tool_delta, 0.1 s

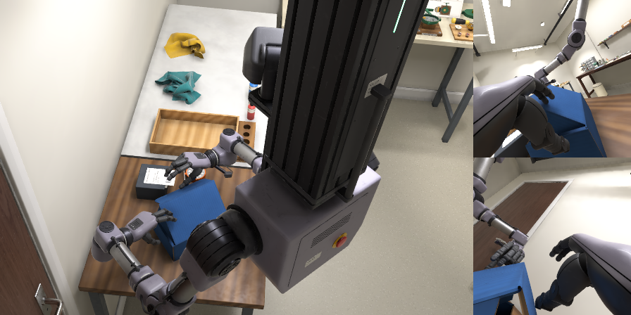R -128 1355 1130, -71 50 -50, -43 -87 -25, 79, tips 14 1 125, 25 94 125, 5 94 125, -11 40 66, -27 37 59. L -155 1420 969, 55 75 36, -48 64 -60, 80, tips 15 1 124, 25 -94 126, 5 -94 125, -11 -40 66, -27 -38 59. Base. Camera 1562, 4 73 68, 100 -6 0

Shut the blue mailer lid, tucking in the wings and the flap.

R507485512508504508501t501498499i500500500m500499500r500500500l500500500 L496501502499500500501t500499500i500500500m500500500r500500500l500500499 B500500500
